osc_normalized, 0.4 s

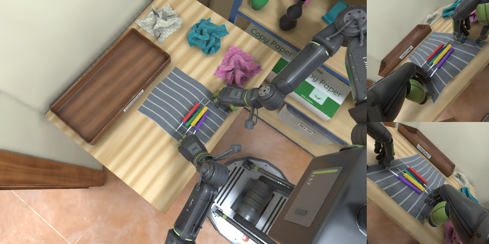R 421 -157 25, 4 6 -100, 99 16 5, 27, tips 14 26 124, 21 68 125, 4 68 126, -12 68 121, -27 70 110. L 420 33 24, 2 -6 -100, -95 31 -4, 24, tips 15 -27 125, 21 -66 125, 4 -67 125, -13 -67 122, -28 -69 110. Base. Camera 375 176 933, 14 -21 -97, -81 -59 1

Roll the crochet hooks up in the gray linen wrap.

[0.001, -0.002, 0.001, -0.020, -0.016, 0.022, 0.33, 0.006, -0.013, 0.000, 0.000, 0.007, 0.000, 0.000, 0.008, 0.000, 0.000, 0.007, 0.000, 0.000, 0.009, 0.000, -0.023, 0.009, 0.002, 0.029, -0.023, -0.041, 0.33, 0.000, 0.006, 0.000, 0.000, -0.006, 0.001, 0.000, -0.009, 0.001, 0.000, -0.008, -0.001, 0.000, -0.015, 0.000, 0.000, 0.000, 0.000]
